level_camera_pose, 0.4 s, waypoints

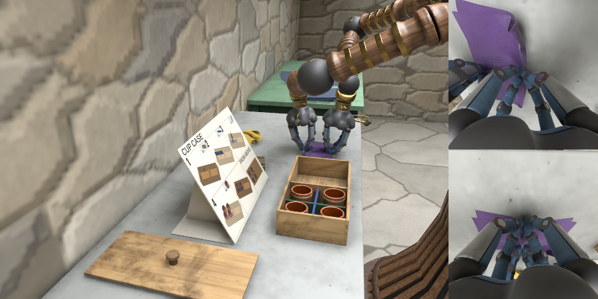R 432 604 1452, -15 99 5, -88 -11 -46, 0, tips 0 -11 179, 13 1 179, 2 9 182, -14 -2 180. L 325 603 1489, 13 99 -3, -88 10 -46, 2, tips 0 7 181, 16 -1 181, 1 -15 182, -15 0 180. Base. Camera 624, -1 38 93, 100 3 0
R608651613485599505412489454000t500500500i500500500m500500500r500500500 L581651622513599497412510454002t500500500i500500500m500500500r500500500 B500500500

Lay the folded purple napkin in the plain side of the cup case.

R608651613486599505412489454000t500526482i464499472m498459468r538502471 L582652622514599496412510454000t500470480i459501470m499542468r537500472
